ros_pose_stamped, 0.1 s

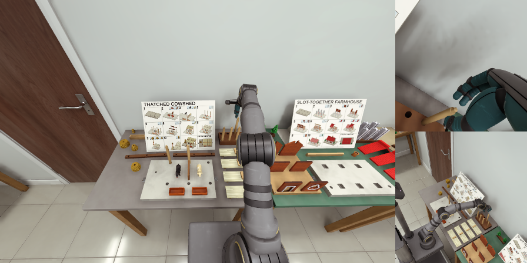R 659 -79 207, -1 0 -100, 97 -24 -1, 26, tips 12 20 104, 20 59 106, 5 59 105. Base. Camera 23 157 662, 74 -2 -68, -2 -100 0
pose: {position: {x: 0.6588, y: -0.0792, z: 0.2067}, orientation: {x: -0.788, y: -0.616, z: 0.001, w: 0.002}}
gripper: {position: 0.0262}
thumb: {thumb_x: 0.0124, thumb_y: 0.0200, thumb_z: 0.1043}
index: {index_x: 0.0198, index_y: 0.0589, index_z: 0.1056}
middle: {middle_x: 0.0048, middle_y: 0.0587, middle_z: 0.1048}
base: {forward: 0.0000, left: 0.0000, turn_left: 0.000}

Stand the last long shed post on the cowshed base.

pose: {position: {x: 0.6766, y: -0.1035, z: 0.2051}, orientation: {x: -0.794, y: -0.608, z: -0.001, w: 0.001}}
gripper: {position: 0.0260}
thumb: {thumb_x: 0.0126, thumb_y: 0.0200, thumb_z: 0.1043}
index: {index_x: 0.0197, index_y: 0.0592, index_z: 0.1056}
middle: {middle_x: 0.0048, middle_y: 0.0587, middle_z: 0.1047}
base: {forward: -0.0001, left: 0.0000, turn_left: 0.000}
